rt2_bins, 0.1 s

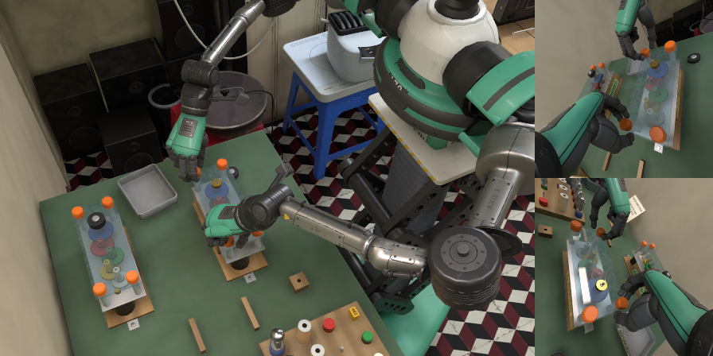R 489 -167 144, 1 0 -100, 68 74 0, 27, tips 14 26 124, 24 68 125, 6 68 125, -10 40 65, -22 40 58. L 489 39 142, -1 1 -100, -67 74 2, 28, tips 15 -26 124, 23 -68 125, 6 -68 125, -10 -41 63, -21 -39 58. Base. Camera 664 627 1085, -26 -58 -77, -91 41 0

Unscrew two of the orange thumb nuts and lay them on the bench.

0 127 128 128 128 128 99 185 128 128 128 128 128 128 128 128 128 128 128 128 128 128 129 128 128 129 128 128 99 181 128 128 128 128 128 128 128 128 128 128 128 128 128 128 129 128 128 128
